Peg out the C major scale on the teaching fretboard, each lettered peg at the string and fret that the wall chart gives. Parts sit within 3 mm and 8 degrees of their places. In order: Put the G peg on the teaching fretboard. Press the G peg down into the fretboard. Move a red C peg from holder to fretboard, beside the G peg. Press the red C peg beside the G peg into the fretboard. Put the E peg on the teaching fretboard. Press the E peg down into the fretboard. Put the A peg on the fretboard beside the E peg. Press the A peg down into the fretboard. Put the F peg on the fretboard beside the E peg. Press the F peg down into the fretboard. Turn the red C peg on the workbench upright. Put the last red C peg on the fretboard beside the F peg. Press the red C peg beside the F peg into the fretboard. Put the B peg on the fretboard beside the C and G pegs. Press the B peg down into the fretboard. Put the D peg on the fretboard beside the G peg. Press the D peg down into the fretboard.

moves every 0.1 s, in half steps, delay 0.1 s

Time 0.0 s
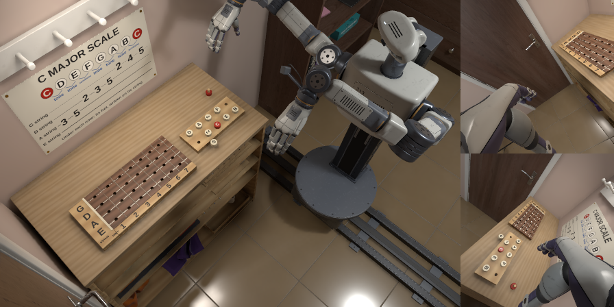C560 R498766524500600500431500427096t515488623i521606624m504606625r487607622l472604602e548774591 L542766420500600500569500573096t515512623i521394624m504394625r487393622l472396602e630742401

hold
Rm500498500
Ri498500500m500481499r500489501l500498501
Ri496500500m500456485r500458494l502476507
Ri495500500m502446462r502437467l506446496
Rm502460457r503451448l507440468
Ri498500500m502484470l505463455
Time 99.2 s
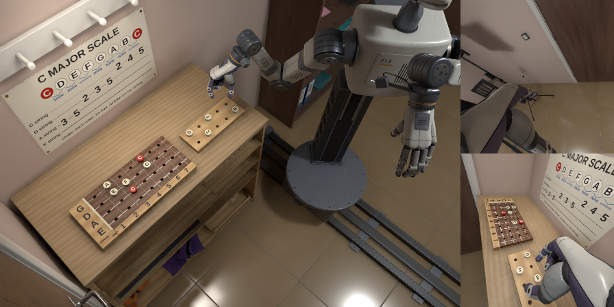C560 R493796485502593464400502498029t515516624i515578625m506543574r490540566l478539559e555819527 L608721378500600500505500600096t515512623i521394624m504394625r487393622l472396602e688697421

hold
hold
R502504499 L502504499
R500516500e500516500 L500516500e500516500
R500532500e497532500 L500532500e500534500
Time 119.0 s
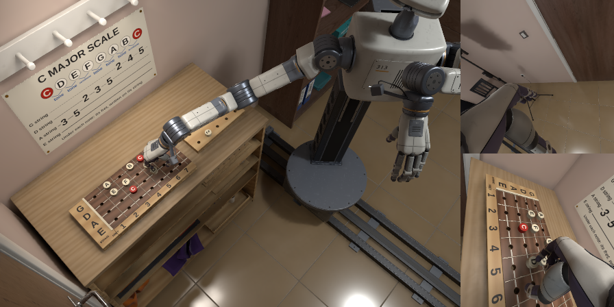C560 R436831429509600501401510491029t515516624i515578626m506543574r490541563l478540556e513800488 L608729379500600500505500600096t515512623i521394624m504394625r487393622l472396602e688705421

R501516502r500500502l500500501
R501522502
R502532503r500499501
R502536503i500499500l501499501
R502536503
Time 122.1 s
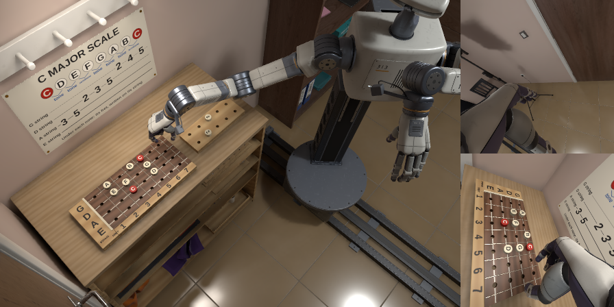C560 R441811445510600501401510490029t515516624i515577625m506543574r490540566l478539560e513799499 L608729379500600500505500600096t515512623i521394624m504394625r487393622l472396602e688705421

done
